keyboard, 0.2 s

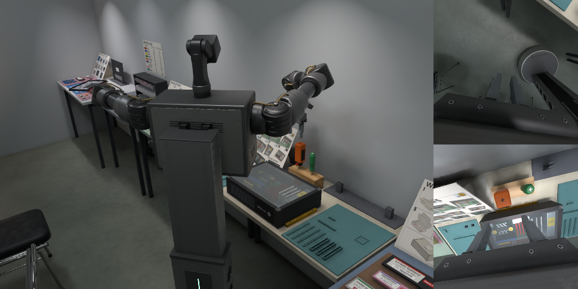R 355 761 1724, 1 100 0, 55 0 -83, 66. L -342 823 1654, 0 100 0, 74 0 -67, 20. Base. Camera 1054, -3 42 91, 100 7 0

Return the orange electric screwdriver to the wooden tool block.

R> a37 r3 s25
